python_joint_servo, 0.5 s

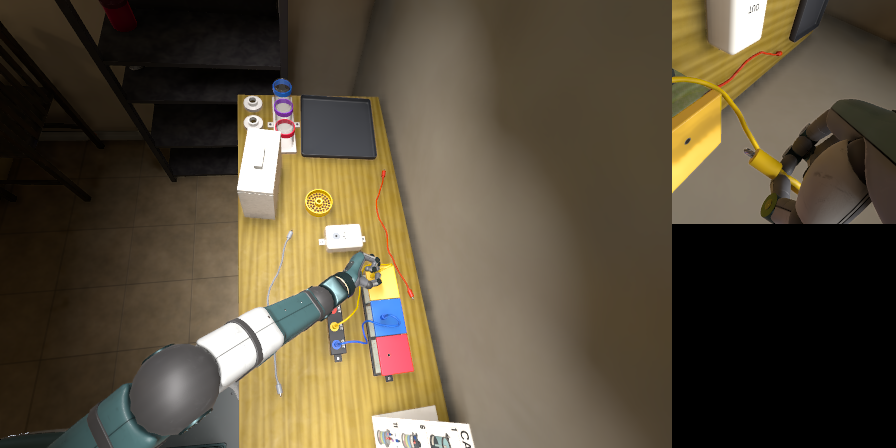R joints 55 56 88 -33 -80, 466 -635 993, -8 -92 -38, 100 -5 -8, 0, tips 18 37 105, 20 52 107, 6 45 63. Torso joints 718. Base. Camera 256 -380 1818, 39 -15 -91, -5 -99 14
arm.servo_j([0.961, 0.979, 1.531, -0.579, -1.399])
arm.gripper.move(0.000)
arm.move_thumb(0.018, 0.037, 0.105)
arm.move_index(0.020, 0.052, 0.107)
arm.move_middle(0.006, 0.045, 0.063)
torso.move(0.718)
base.move(0.000, 0.000, 0.000)

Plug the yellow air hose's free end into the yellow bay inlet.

arm.servo_j([0.983, 1.158, 1.437, -0.879, -1.473])
arm.move_thumb(0.020, 0.052, 0.096)
arm.move_index(0.022, 0.037, 0.096)
